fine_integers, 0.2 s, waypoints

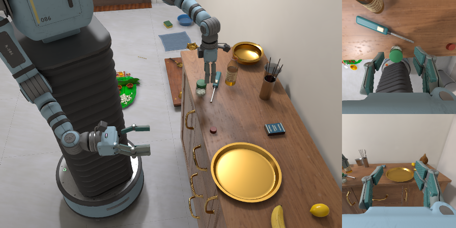R 533 76 223, 47 88 0, 88 -47 0, 76. L 293 509 128, 3 4 -100, 90 -43 1, 71. Camera 1111 -182 1022, -58 35 -74, 52 85 0
53332,7582,22318,-15586,-9324,-15640,7641,29305,50920,12814,-26451,-16651,-730,7144

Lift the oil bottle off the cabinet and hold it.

53332,7585,22295,-15561,-9350,-15608,7637,30138,51754,13690,-23546,-20352,-1177,6849
